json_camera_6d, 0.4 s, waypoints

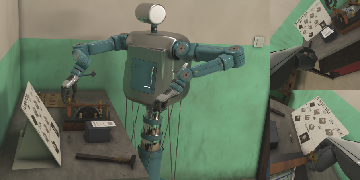R -349 56 1824, -6 96 26, -65 16 -74, 22, tips 15 21 124, 15 73 125, 6 44 73. L 132 123 1690, -6 96 26, 87 -8 49, 0, tips 33 -78 95, 29 -110 121, 5 -40 64. Base. Camera 1535, 6 -96 -26
{"right": {"position": [-0.349, 0.056, 1.824], "rotation": [0.757, 0.215, -0.617, -0.650, 0.156, -0.744], "gripper": 0.022, "thumb": [0.015, 0.021, 0.124], "index": [0.015, 0.073, 0.125], "middle": [0.006, 0.044, 0.073]}, "left": {"position": [0.132, 0.123, 1.690], "rotation": [-0.491, -0.254, 0.833, 0.869, -0.076, 0.489], "gripper": 0.000, "thumb": [0.033, -0.078, 0.095], "index": [0.029, -0.110, 0.121], "middle": [0.005, -0.040, 0.064]}, "base": [0.000, 0.000, 0.000]}

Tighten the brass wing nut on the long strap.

{"right": {"position": [-0.345, 0.042, 1.824], "rotation": [0.757, 0.215, -0.617, -0.650, 0.156, -0.744], "gripper": 0.023, "thumb": [0.015, 0.021, 0.124], "index": [0.016, 0.072, 0.125], "middle": [0.006, 0.044, 0.074]}, "left": {"position": [0.132, 0.123, 1.690], "rotation": [-0.491, -0.254, 0.833, 0.869, -0.076, 0.489], "gripper": 0.000, "thumb": [0.033, -0.078, 0.095], "index": [0.029, -0.110, 0.121], "middle": [0.005, -0.040, 0.064]}, "base": [0.000, 0.000, 0.000]}
